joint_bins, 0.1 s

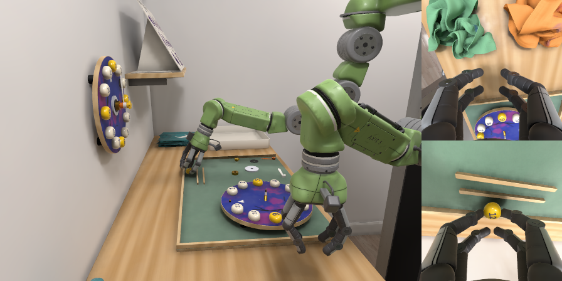R joints 9 14 31 59 162 92 43, 684 -253 43, 47 9 -88, -18 98 0, 27, tips 19 -20 147, 18 23 146, -18 11 144, -18 -10 144. L joints 22 -26 85 58 112 157 -100, 432 338 123, 0 0 -100, 98 -18 0, 29, tips 19 23 147, 18 -23 146, -18 -23 146, -18 22 146. Torso joints 696. Base. Camera 643 784 463, -5 -96 -29, -100 6 -2

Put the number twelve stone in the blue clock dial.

112 118 133 139 104 135 169 25 128 127 129 128 129 129 128 130 128 128 126 128 128 128 128 128 128 128 128 59 128 128 128 128 128 128 128 128 128 128 128 128 128 128 128 128
